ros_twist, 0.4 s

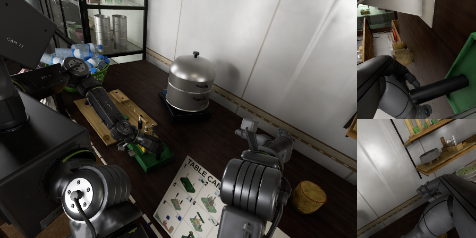R 341 -442 495, 81 48 -33, 53 -84 10, 81, tips 13 -10 103, 18 89 104, 3 90 105, -11 90 102, -24 88 86. L 488 -97 113, 79 -11 -61, 14 99 1, 19, tips 13 -17 104, 13 -61 105, 5 -37 62, -9 -34 55, -18 -33 49. Base. Camera -58 -408 752, 74 32 -59, 49 -86 14

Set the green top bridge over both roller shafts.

right_twist: {linear: {x: 0.000, y: 0.000, z: 0.000}, angular: {x: 0.00, y: 0.00, z: 0.00}}
right_gripper: {position: 0.081}
right_thumb: {thumb_x: 0.000, thumb_y: 0.000, thumb_z: 0.000}
right_index: {index_x: 0.000, index_y: 0.000, index_z: 0.000}
right_middle: {middle_x: 0.000, middle_y: 0.000, middle_z: 0.000}
right_ring: {ring_x: 0.000, ring_y: 0.000, ring_z: 0.000}
right_little: {little_x: 0.000, little_y: 0.000, little_z: 0.000}
left_twist: {linear: {x: -0.061, y: 0.091, z: 0.070}, angular: {x: -0.10, y: 0.14, z: 0.26}}
left_gripper: {position: 0.025}
left_thumb: {thumb_x: 0.000, thumb_y: 0.015, thumb_z: 0.000}
left_index: {index_x: 0.000, index_y: -0.015, index_z: 0.000}
left_middle: {middle_x: 0.000, middle_y: 0.000, middle_z: 0.000}
left_ring: {ring_x: 0.000, ring_y: 0.000, ring_z: 0.000}
left_little: {little_x: 0.000, little_y: 0.000, little_z: 0.000}
cmd_vel: {linear: {x: 0.000, y: 0.000}, angular: {z: 0.000}}
